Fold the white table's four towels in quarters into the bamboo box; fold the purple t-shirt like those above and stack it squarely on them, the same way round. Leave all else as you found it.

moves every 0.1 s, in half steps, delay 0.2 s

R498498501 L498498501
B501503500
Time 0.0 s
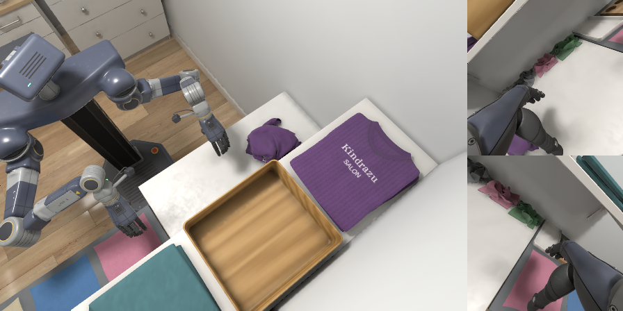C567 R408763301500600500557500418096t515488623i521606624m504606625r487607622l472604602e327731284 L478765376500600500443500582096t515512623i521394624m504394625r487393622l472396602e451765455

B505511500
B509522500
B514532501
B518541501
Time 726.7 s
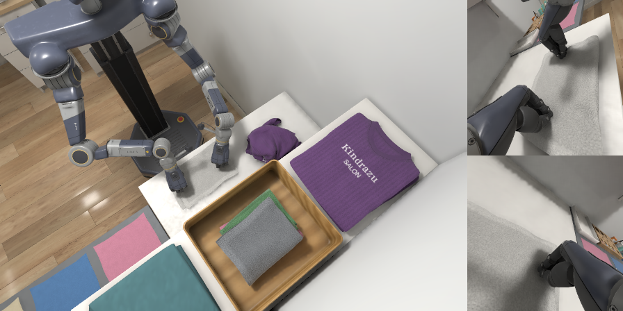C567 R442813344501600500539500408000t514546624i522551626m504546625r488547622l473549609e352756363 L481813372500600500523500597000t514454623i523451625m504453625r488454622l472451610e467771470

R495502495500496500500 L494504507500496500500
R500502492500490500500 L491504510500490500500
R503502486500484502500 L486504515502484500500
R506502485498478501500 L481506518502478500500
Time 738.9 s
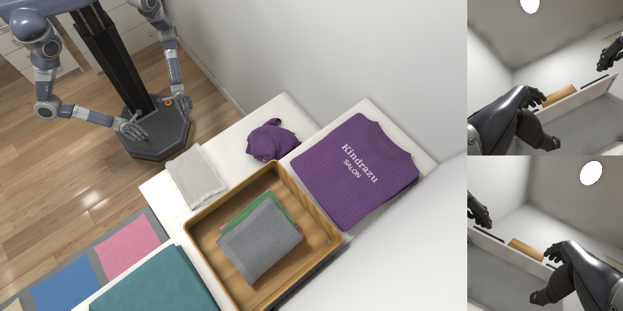C567 R407777386576508436505400494079t515500625i522594626m504594625r487594622l472596607e297767423 L446777412533509406495600508080t515501624i521406626m504406625r487406622l473407608e419774533

hold
hold
hold
hold
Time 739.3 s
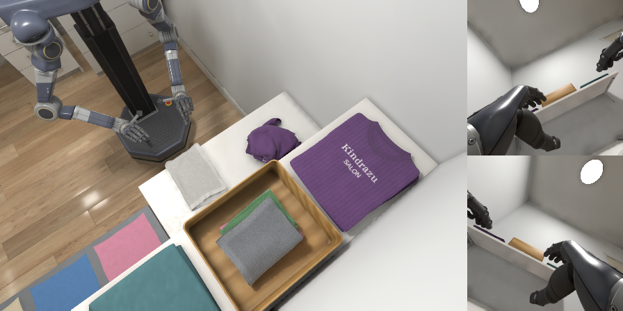C567 R407777385576508436505400494079t515500625i522594626m504594625r487594622l472596607e297767422 L446778412533509406495600508080t515501624i521406626m504406625r487406622l473407608e420774533

hold
hold
R498504501 L499504504
R498514501e500516500 L500514502e500516500
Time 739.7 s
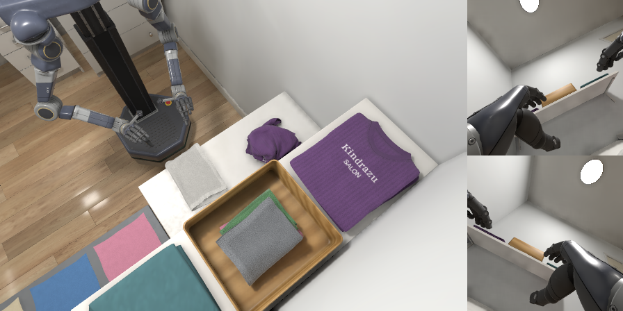C567 R408778385576508436505400494079t515500625i522594626m504594625r487594622l472596607e297767422 L447778412533509406495600508080t515501624i521406626m504406625r487406622l473407608e420774533

R500526502e500532500 L500526500e500532500
R501538502e500540500 L500536500e500540500
R500546502e504542501 L500546502e499542498
R500550502e506544501 L498552501e497542495
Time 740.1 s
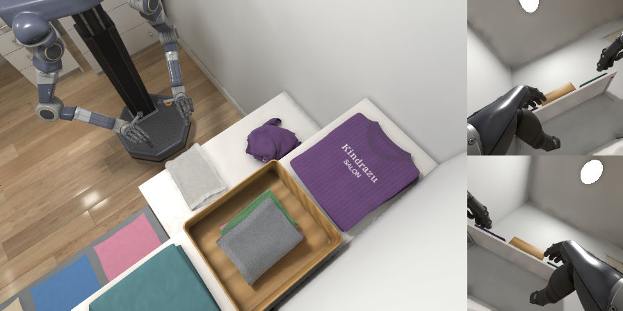C567 R407782385576508436505400494079t515500625i522594626m504594625r487594622l472596607e298772422 L447782412533509406495600508080t515501624i521406626m504406625r487406622l473407608e420780533

R500544502e502542499 L498544501e499542498
R500540502e500540498 L500540502e500542500
R500538502e500540500 L500540502e500540500
R500540502e500540500 L500540502e500540500
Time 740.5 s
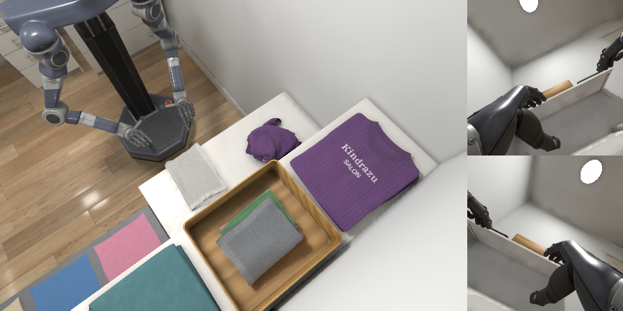C567 R408793385576508436505400494079t515500625i522594626m504594625r487594622l472596607e298782422 L446793412533509406495600508080t515501624i521406626m504406625r487406622l473407608e419789533

R500540502e500540500 L500538502e500540500
R500536502e498540500 L500536502e500540502
R500538502e500540500 L500538502e500540500
R498540501e500540500 L500540502e500540500
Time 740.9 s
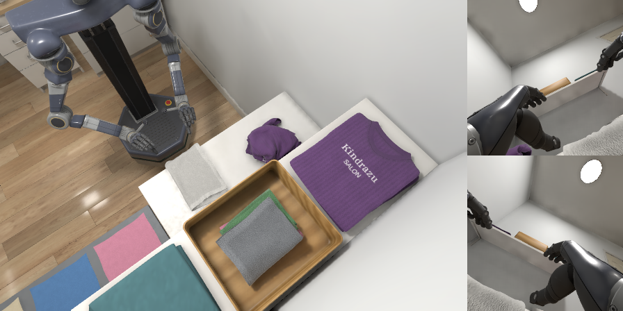C567 R408802385576508436505400494079t515500625i522594626m504594625r487594622l472596607e298791422 L447802412533509406495600508080t515501624i521406626m504406625r487406622l473407608e419798533

R498538501e500540500 L500538502e500540500
R500538500e500540500 L500538502e498540500
R500536500e500540500 L498536501e500540500
R500538502e500540500 L498538500e500540500
